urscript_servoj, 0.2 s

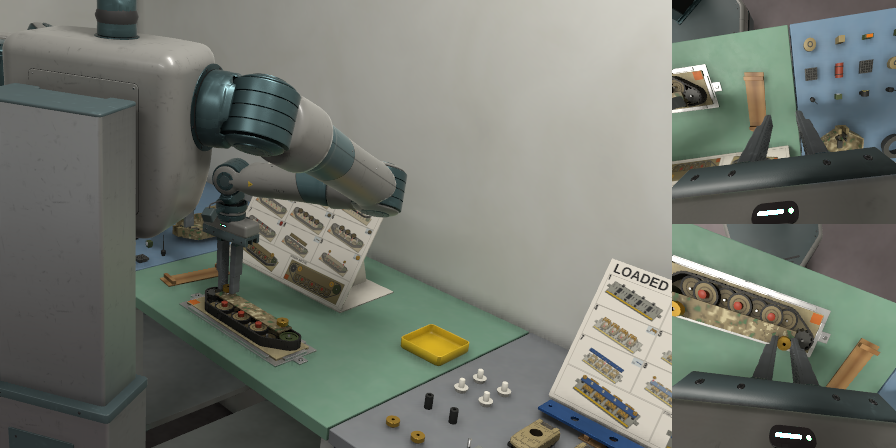R joints 61 21 -93 106 -120 86 -73, 479 -27 857, 0 0 -100, 34 94 0, 23. L joints 89 29 -115 88 -91 64 -149, 646 174 927, 0 0 -100, 48 88 0, 44. Torso joints 845. Base. Camera -1113 -695 1658, 91 24 -35, 29 -95 8
servoj([1.0641, 0.3618, -1.6161, 1.8582, -2.0982, 1.4969, -1.2717]) # right
rq_move(209) # right
servoj([1.5468, 0.5010, -2.0127, 1.5393, -1.5854, 1.1101, -2.5959]) # left
rq_move(167) # left
set_torso([0.845])
set_base([0.000, 0.000, 0.0000])

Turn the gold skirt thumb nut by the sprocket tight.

servoj([1.0066, 0.3660, -1.5432, 1.8577, -2.1305, 1.5438, -0.9081]) # right
rq_move(254) # right
set_base([0.000, 0.000, -0.0002])
